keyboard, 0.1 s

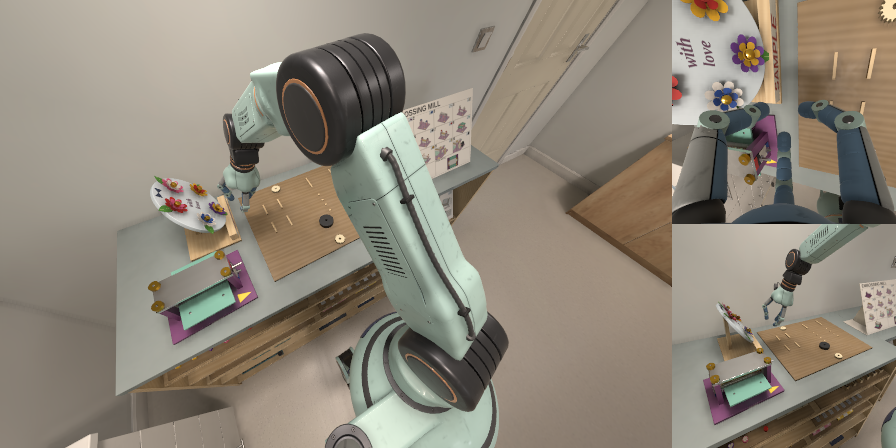R -294 528 457, -36 93 1, 93 36 -8, 39, tips 0 -28 146, 24 13 147, -24 14 147. Base. Camera 691, 0 82 57, 100 0 0

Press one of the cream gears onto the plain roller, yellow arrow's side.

> d5 f5 w24 j3
